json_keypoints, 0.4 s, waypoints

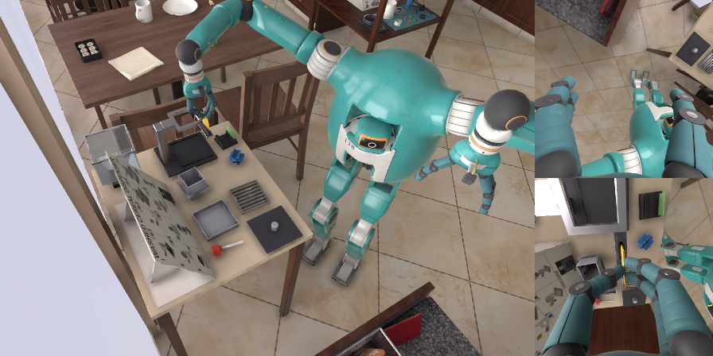R 372 -491 258, -4 11 -99, -91 40 8, 0, tips 0 -7 145, 12 8 146, -12 8 146. L 392 283 482, 0 0 -100, 6 -100 0, 126, tips 0 75 145, 12 -74 147, -12 -74 147. Base. Camera 1077 233 1167, -53 -34 -78, -58 81 4
{"right": {"points": [376.1, -503.9, 377.0, 380.9, -494.7, 257.0, 362.6, -486.7, 258.5], "thumb": [0.0, -6.7, 144.7], "index": [11.5, 8.1, 146.2], "middle": [-11.5, 8.1, 146.3]}, "left": {"points": [392.1, 282.7, 602.4, 396.6, 209.8, 482.4, 388.1, 355.6, 482.4], "thumb": [0.0, 75.1, 145.4], "index": [11.5, -74.1, 146.5], "middle": [-11.5, -74.1, 146.5]}, "base": [0.0, 0.0, 0.000]}

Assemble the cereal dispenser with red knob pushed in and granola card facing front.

{"right": {"points": [380.1, -499.8, 373.3, 381.6, -495.3, 252.9, 363.3, -487.4, 254.7], "thumb": [0.0, -0.3, 141.6], "index": [11.5, 3.0, 143.9], "middle": [-11.5, 2.0, 144.0]}, "left": {"points": [392.4, 282.5, 602.7, 396.8, 209.6, 482.8, 388.2, 355.5, 482.7]}, "base": [-0.1, 0.1, 0.000]}
